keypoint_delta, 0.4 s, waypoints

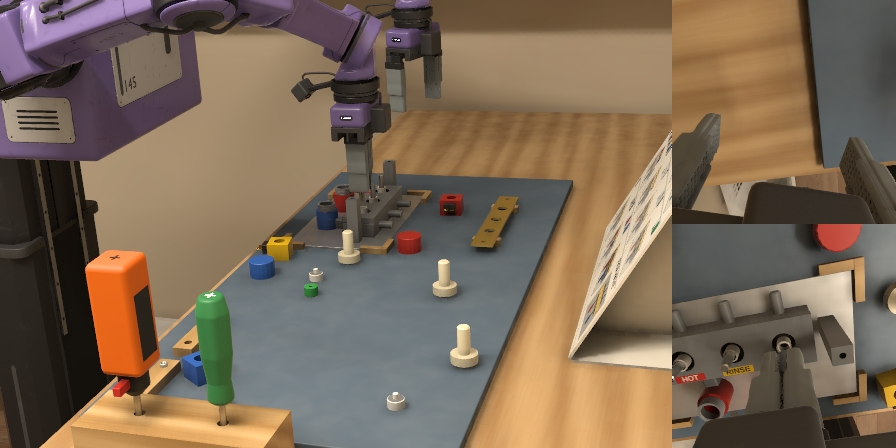R 5 468 1486, 0 100 0, -32 0 -95, 6. L 108 422 1796, 0 100 0, -62 0 -78, 94. Base. Camera 558, -2 34 94, 100 7 0

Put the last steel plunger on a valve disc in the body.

R500516500499499495503500506 L500500500501500500500500500 B500500499
